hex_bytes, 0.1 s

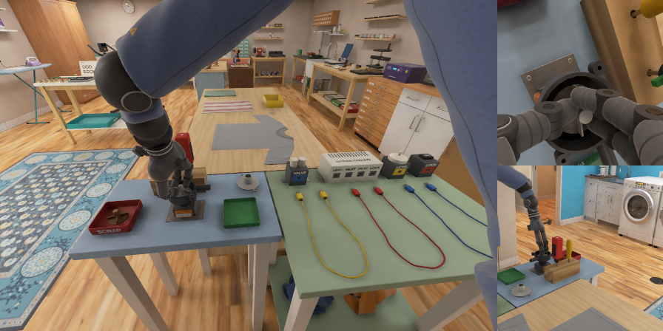R -217 390 469, -7 93 35, 33 -31 89, 0, tips 0 -13 174, 15 0 173, -15 18 179. Base. Camera 501, 0 56 83, 100 0 0

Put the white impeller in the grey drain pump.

800800800800800800F65800800800800800800800800800800800800
